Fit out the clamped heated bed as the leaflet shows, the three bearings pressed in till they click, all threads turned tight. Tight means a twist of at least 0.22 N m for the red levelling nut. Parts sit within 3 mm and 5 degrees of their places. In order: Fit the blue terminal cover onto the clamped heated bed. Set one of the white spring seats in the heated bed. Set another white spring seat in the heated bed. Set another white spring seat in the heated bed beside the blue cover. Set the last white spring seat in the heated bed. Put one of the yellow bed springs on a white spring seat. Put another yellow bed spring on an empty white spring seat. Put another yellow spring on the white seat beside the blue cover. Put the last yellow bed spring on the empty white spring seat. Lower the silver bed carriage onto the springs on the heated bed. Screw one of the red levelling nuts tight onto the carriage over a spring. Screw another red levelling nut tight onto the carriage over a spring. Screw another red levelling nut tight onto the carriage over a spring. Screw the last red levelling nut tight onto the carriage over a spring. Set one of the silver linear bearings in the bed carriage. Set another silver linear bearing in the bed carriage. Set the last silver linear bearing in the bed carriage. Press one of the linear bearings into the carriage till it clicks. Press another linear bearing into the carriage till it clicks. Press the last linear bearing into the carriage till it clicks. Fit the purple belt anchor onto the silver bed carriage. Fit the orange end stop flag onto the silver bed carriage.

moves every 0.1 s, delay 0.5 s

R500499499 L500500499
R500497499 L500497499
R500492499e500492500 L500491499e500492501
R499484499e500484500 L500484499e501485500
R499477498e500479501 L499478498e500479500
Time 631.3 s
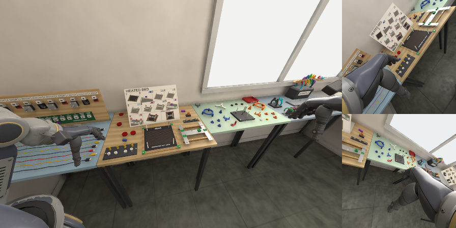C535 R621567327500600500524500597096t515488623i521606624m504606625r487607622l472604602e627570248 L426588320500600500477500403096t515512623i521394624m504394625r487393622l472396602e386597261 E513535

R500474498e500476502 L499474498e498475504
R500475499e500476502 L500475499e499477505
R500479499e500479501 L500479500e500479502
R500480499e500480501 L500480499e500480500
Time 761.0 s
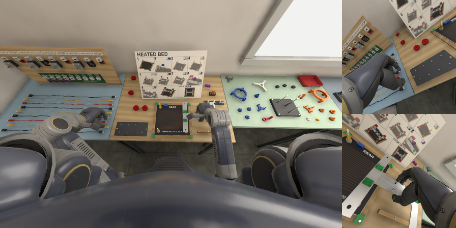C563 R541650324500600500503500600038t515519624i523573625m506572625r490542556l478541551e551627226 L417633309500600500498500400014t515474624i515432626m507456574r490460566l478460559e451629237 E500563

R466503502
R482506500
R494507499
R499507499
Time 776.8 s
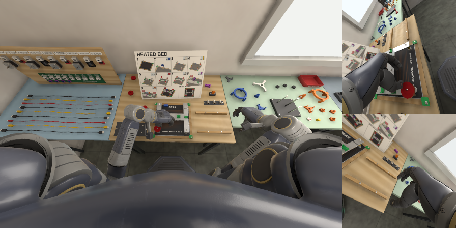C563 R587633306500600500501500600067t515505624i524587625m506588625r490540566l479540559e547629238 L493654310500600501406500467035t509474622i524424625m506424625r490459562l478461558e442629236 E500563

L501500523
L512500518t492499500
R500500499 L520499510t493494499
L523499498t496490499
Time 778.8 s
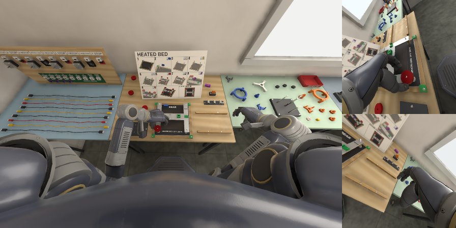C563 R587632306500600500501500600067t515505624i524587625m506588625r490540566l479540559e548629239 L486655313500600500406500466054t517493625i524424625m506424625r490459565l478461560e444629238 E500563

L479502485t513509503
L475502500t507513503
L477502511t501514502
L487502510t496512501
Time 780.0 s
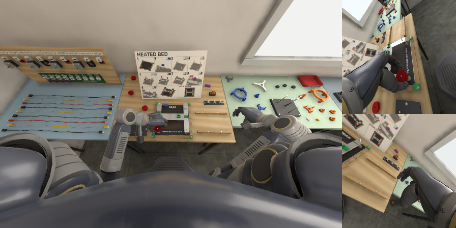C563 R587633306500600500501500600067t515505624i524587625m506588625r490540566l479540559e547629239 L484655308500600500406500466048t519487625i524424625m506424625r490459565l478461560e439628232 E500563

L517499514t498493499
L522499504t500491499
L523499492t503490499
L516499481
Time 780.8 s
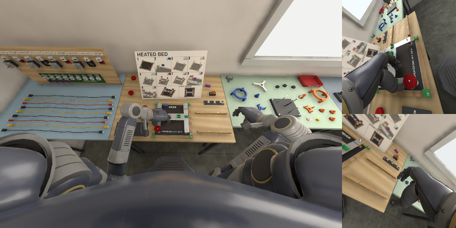C563 R587632306500600500501500600067t515505624i524587625m506588625r490540566l479540559e548629239 L489655314500600500406500467046t510486624i524424625m506424625r490459565l478461560e445629239 E500563

L477502507t499513502
L483501511t495512502
L492500507t492508501
L498500502t491503500
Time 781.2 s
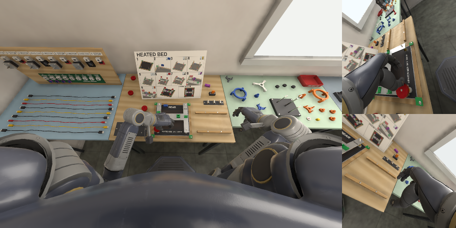C563 R586633306500600500501500600067t515505624i524587625m506588625r490540566l479540559e547629239 L492655306500600501406500467031t516471622i524424625m506424625r490459565l478461560e438628234 E500563

Lt494500500
Lt498497500
L501499504t501496500
L502498514
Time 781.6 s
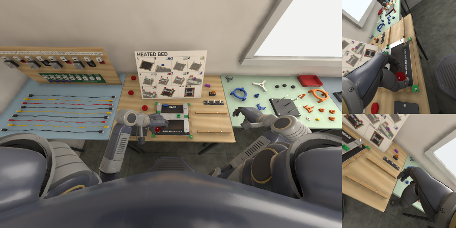C563 R587632306500600500501500600067t515505624i524587625m506588625r490540566l479540559e547629240 L484655307500600500406500466045t523484624i524424625m506424625r490459565l478461560e439628232 E500563

L508498518t500495499
L517499515t499493499
L522499504t500491499
L523499492t503491499
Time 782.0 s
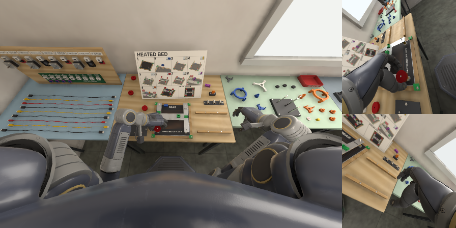C563 R587632306500600500501500600067t515505624i524587625m506588625r490540566l479540559e547629239 L484655308500600500406500466047t514486625i524424625m506424625r490459565l478461560e439628232 E500563

L517499481t506491500
L506499474t509495500
L493501476t509502501
L482502483t507507502e483494483
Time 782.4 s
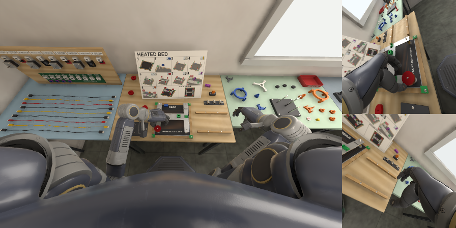C563 R587632306500600500501500600067t515505624i524587625m506588625r490540566l479540559e548629239 L487655314500600500406500466049t513488624i524424625m506424625r490459565l478461560e444629238 E500563

L477502494t503511502
L477501506t499513502
L483501516t495512501
L494500523t492508501
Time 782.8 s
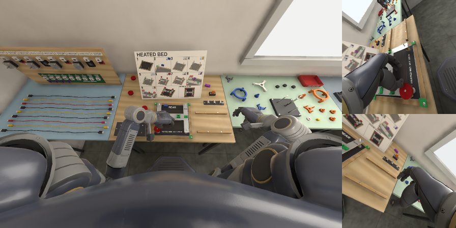C563 R586633306500600500501500600067t515505624i524587625m506588625r490540566l479540559e547629239 L493655308500600501406500467033t513472623i524424625m506424625r490459565l478461560e440629235 E500563

L506500521t491502500
L516499515t491497500
L522499504t494492499
L522499492t498490499
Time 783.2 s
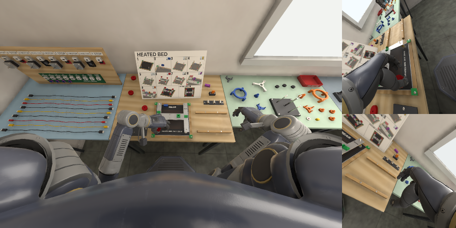C563 R587632306500600500501500600067t515505624i524587625m506588625r490540566l479540559e547629240 L486655306500600500406500467040t524479624i524424625m506424625r490459565l478461560e437627232 E500563

L517499482t504488500
L508499475t511486501
L498499474t517487501
L489499476t525491502
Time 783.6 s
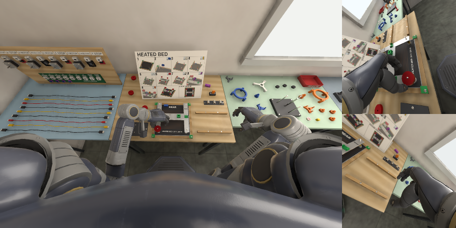C563 R587632306500600500501500600067t515505624i524587625m506588625r490540566l479540559e548629239 L486655313500600500406500466053t515493625i524424625m506424625r490459565l478461560e444629238 E500563

L483500483t530495503
L481503493t532501504
L486504503t537508505
L494505511t536514505
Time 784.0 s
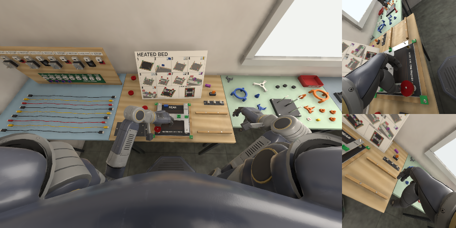C563 R587633306500600500501500600067t515505624i524587625m506588625r490540566l479540559e548629238 L492655309500600501406500467045t494485621i524424625m506424625r490459565l478461560e441629235 E500563

L505506512t530515504
L515507507t525516502
L521507498t520513501
L521507487t518508500
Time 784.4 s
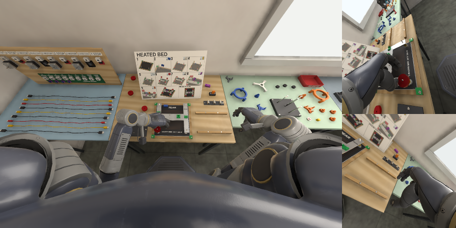C563 R587633305500600500501500600067t515505624i524587625m506588625r490540566l479540559e547629238 L486654307501600503405501468026t497466618i524424625m506424625r490459565l478461560e438628231 E500563

L517507477t519500499
L509507470t523494500
L498507469t529489500
L489506473t536488501
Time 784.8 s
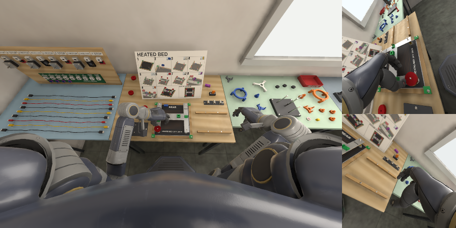C563 R587633306500600500501500600067t515505624i524587625m506588625r490540566l479540559e547629239 L486653314500600502406501467038t517477623i524424625m506424625r490459565l478461560e445629239 E500563

L484506481t540489501
L483507496t532482499
L486508507t511489498
L493501507t486500501
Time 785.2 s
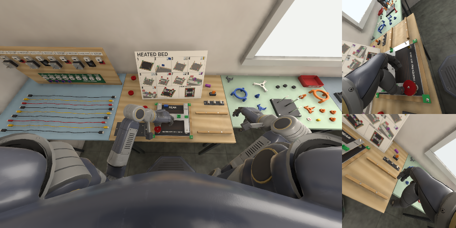C563 R587633305500600500501500600067t515505624i524587625m506588625r490540566l479540559e548629238 L492654310499600503405500468054t500493622i524424625m506424625r490459565l478461560e442629236 E500563

Lt481504502
Lt483505501
Lt486501500
Lt489499499
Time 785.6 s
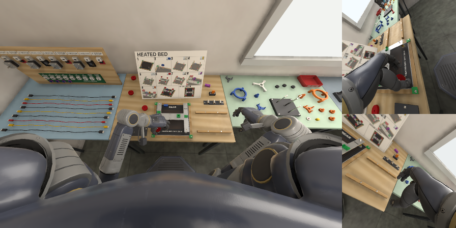C563 R587632306500600500501500600067t515505624i524587625m506588625r490540566l479540559e547629240 L485655306499600501405499468042t534481623i524424625m506424625r490459565l478461560e437627233 E500563

Lt491497499
hold
Lt499496500
Lt501496500
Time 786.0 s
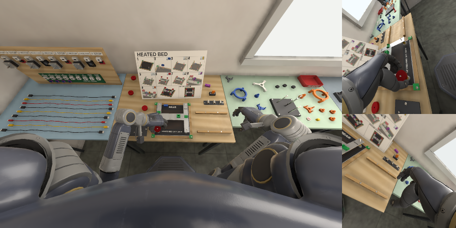C563 R587632306500600500501500600067t515505624i524587625m506588625r490540566l479540559e548629239 L484655307500600500406500467045t521484625i524424625m506424625r490459565l478461560e438628232 E500563

Lt502496500
Lt503496500
Lt504496500
Lt505495500
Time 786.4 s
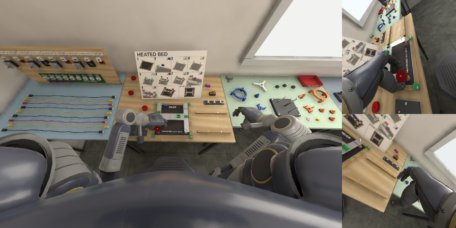C563 R587632306500600500501500600067t515505624i524587625m506588625r490540566l479540559e547629239 L484655308500600500406500466045t510485624i524424625m506424625r490459565l478461560e438628232 E500563

Lt505495500
Lt505494500
Lt505494500
Lt505494500
Lt505494500
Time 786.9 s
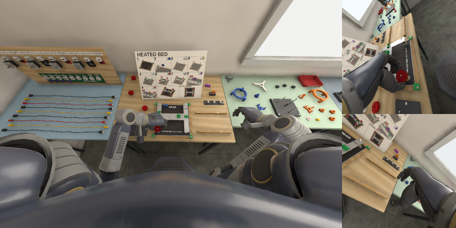C563 R587632306500600500501500600067t515505624i524587625m506588625r490540566l479540559e548629239 L484655308500600500406500466045t511484624i524424625m506424625r490459565l478461560e438628232 E500563

hold
hold
Lt504493499
L501500499
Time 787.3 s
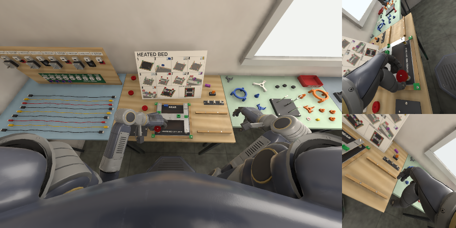C563 R587632306500600500501500600067t515505624i524587625m506588625r490540566l479540559e548629239 L484655308500600500406500467044t513484624i524424625m506424625r490459565l478461560e438628232 E500563

L502500505
L502500512
L506500516t500492499
L512500516t498490499
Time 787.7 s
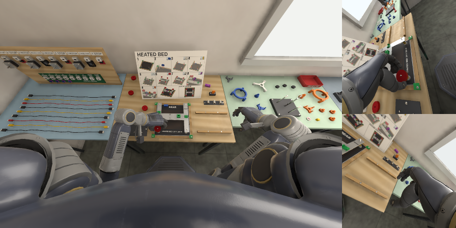C563 R587632306500600500501500600067t515505624i524587625m506588625r490540566l479540559e548629239 L484655308500600500406500467044t515484625i524424625m506424625r490459565l478461560e438628232 E500563

L509499512t498489499
L499498506t501489499
L490499496
L485499484t500501500
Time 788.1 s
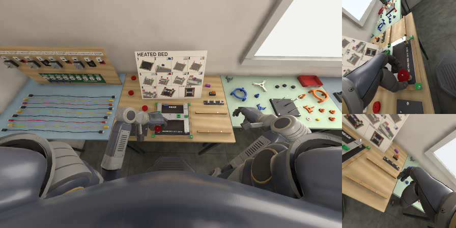C563 R587632306500600500501500600067t515505624i524587625m506588625r490540566l479540559e548629239 L484655309500600500406500467046t519485625i524424625m506424625r490459565l478461560e441628235 E500563

L489500479t499506501
L497500479t500507501e480495482
L501500486500486500500
L501500495500466500500
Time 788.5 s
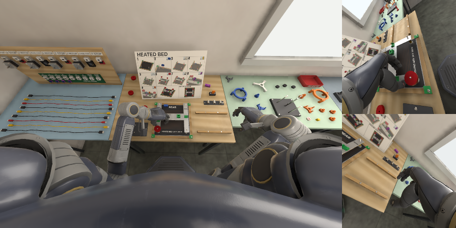C563 R587633306500600500501500600067t515505624i524587625m506588625r490540566l479540559e547629239 L485655315500600500406500467038t516477624i524424625m506424625r490459565l478461560e445629239 E500563

L500499498500456500500
L500499498500455500500
L501499499500455499500
L500499500500455499500
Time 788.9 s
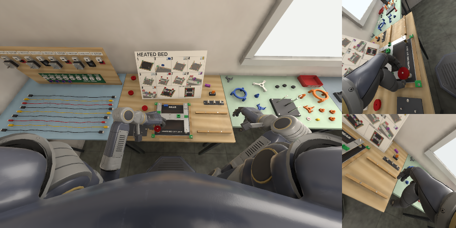C563 R587632306500600500501500600067t515505624i524587625m506588625r490540566l479540559e548629239 L482655308500600500406500467041t515480624i524424625m506424625r490459565l478461560e438628232 E500563

L500499500500454500500
L500500500500453500500
L499500500501453500500
L499500500500453500500
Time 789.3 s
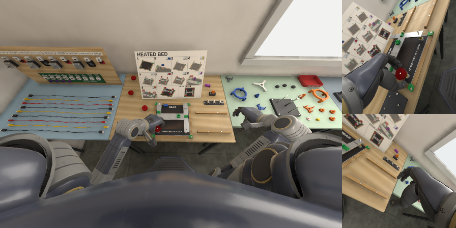C563 R587632306500600500501500600067t515505624i524587625m506588625r490540566l479540559e548629239 L482655307499600500440499420043t515482625i524424625m506424625r490459565l478461560e429622222 E500563

L499500500500452500500
L499500500500452501500
L499499500499464501500t500491500i500508500m500508500
L498499501499483500500t500487500i500512500m500512500
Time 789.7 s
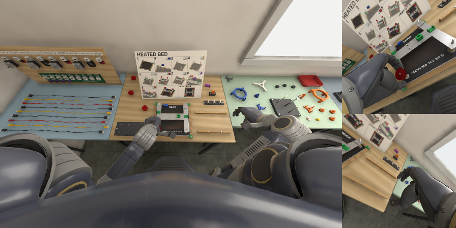C563 R587632306500600500501500600067t515505624i524587625m506588625r490540566l479540559e547629239 L482655307500600499505499400043t515482625i524424625m506424625r490459565l478461560e432624224 E500563

Li500511500m500511500
L498500499499501500500t502488497i499501499m500502498l501500499
L498501499499502500500t504470489i498508496m500508495r500500498l501500497
L499501500500502500500t505456479i497517493m500516491r500500497
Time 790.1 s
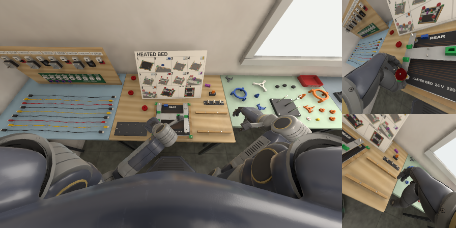C563 R587632306500600500501500600067t515505624i524587625m506588625r490540566l479540559e547629239 L482655307500600501570501429043t515482625i524424625m506424625r490459565l478461560e442629241 E500563

Lt505457480i498518494l501500497
L498499501500501500500t505456479i498522493m499519492r500500497l501500497
L498499501500512500500t505456480r500500497
L498499502500530500500l500500498
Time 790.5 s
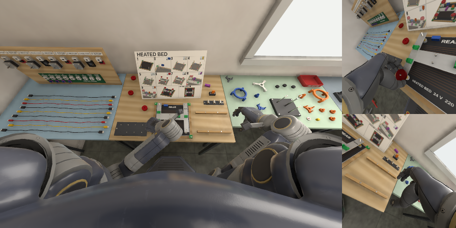C563 R586632306500600500501500600067t515505624i524587625m506588625r490540566l479540559e547629239 L481655307500600501580500440032t515479626i524432626m506432626r490459565l478461560e444630245 E500563

L498499501501542500500r500500497l500500498
L499499501501545500500e476488458
L500500501501546500500
L500500501501547500500t505456479m501517493r500499498l500499499
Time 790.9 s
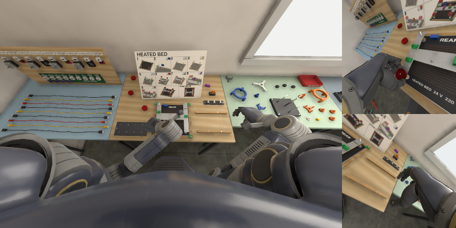C563 R586632306500600500501500600067t515505624i524587625m506588625r490540566l479540559e547629240 L481655307500600500578500437029t515476624i524431625m506431624r490459562l479461556e444630245 E500563

L500499501501547500500
L501499501501545500500
L501499501501535500500t505456480r499499499l500499499
L501499501501518499500
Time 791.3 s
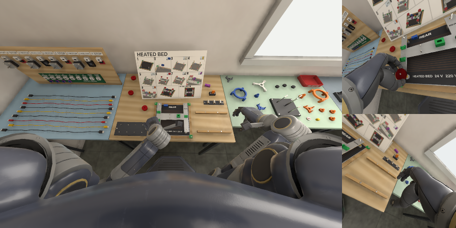C563 R587632306500600500501500600067t515505624i524587625m506588625r490540566l479540559e547629240 L482655307500600499534499406029t515476624i525432625m505433624r490460559l479461553e436627230 E500563

L501499501501506499500
L501499500501501500500
Lt503457481i496521493m499516494r500499499l500499499
hold
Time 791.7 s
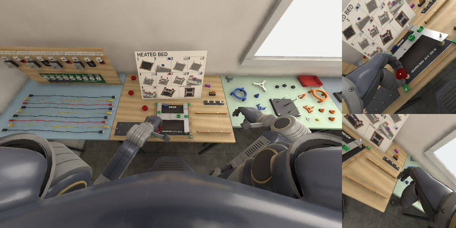C563 R587633306500600500501500600067t515505624i524587625m506588625r490540566l479540559e547629239 L482656307500600499466499406029t515476624i525432625m506432624r490459557l479460552e431622220 E500563

hold
L501499501
hold
Lt503458481
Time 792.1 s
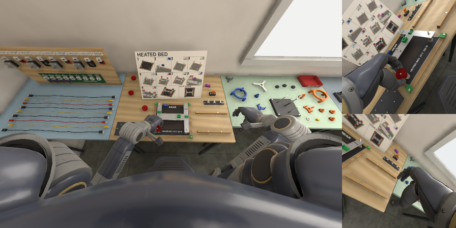C563 R587633306500600500501500600067t515505624i524587625m506588625r490540566l479540559e547629239 L482656307500600500451500413029t517476624i525431625m506433624r490458556l478459551e430622220 E500563

hold
hold
Lt502459482m501515494
hold
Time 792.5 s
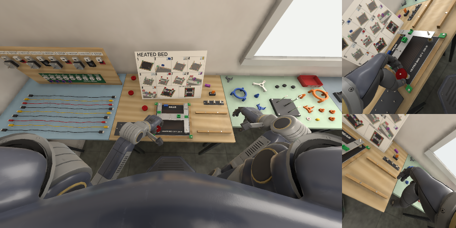C563 R587633306500600500501500600067t515505624i524587625m506588625r490540566l479540559e547629239 L482656307500600500451500413029t516476624i525431625m505433624r490457556l478458551e430622220 E500563

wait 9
L501499500500503500500
L501499500500517500500
L502500500500533500500t501459482i496520493m500515494
L502500500500540500500
L502499499500539500500
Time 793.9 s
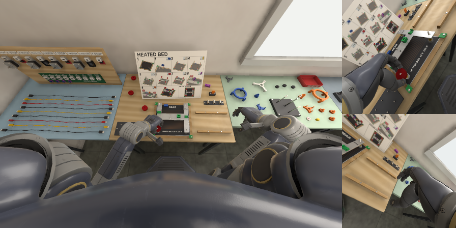C563 R587633306500600500501500600067t515505624i524587625m506588625r490540566l479540559e547629239 L482656307500600500451500413029t516476624i525431625m506433624r490457556l478458551e430622220 E500563

L502499499500525500500
hold
Lt499458481i498522493
L501499499500501500500
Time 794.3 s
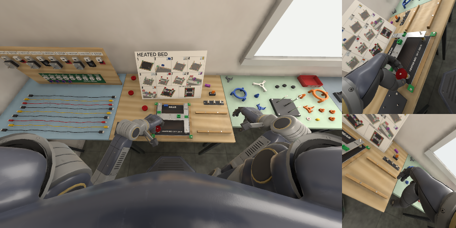C563 R587633306500600500501500600067t515505624i524587625m506588625r490540566l479540559e547629239 L482656307500600500431500427029t516476624i524431625m506433625r490457556l478458551e431623222 E500563

hold
hold
Lt498458482
hold
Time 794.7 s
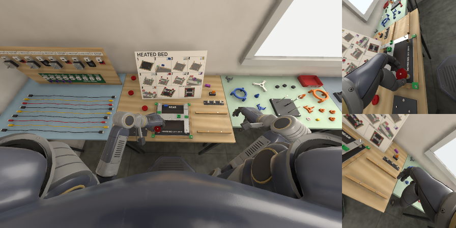C563 R587633306500600500501500600067t515505624i524587625m506588625r490540566l479540559e547629239 L482655307500600500410500457029t518476624i523431625m506433624r490457556l478458551e436626228 E500563

hold
Lt497459482i497521493
hold
hold
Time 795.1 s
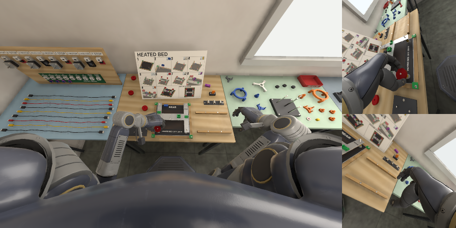C563 R587633306500600500501500600067t515505624i524587625m506588625r490540566l479540559e547629239 L482655307500600500410500457029t517476624i524431625m506433625r490457556l478458551e436627229 E500563

L502499499
hold
hold
hold
